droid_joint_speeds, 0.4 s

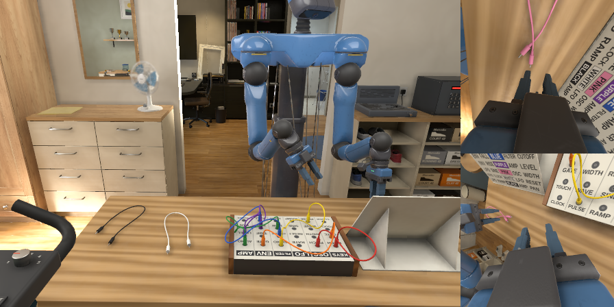R joints -13 10 121 30 -103 4, 493 -9 986, 27 56 -79, 46 -79 -40, 34. L joints 7 2 121 0 -112 93, 455 260 891, 18 2 -98, 97 18 18, 28. Torso joints 667. Base. Camera 1521 -324 1469, -94 0 -35, -1 100 1

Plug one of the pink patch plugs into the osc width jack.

[-0.13, 0.00, -0.03, -0.01, 0.03, 0.15, 0.63, 0.00, 0.00, 0.00, 0.00, 0.00, 0.00, 0.71, 0.000, 0.000, 0.000, 0.000]
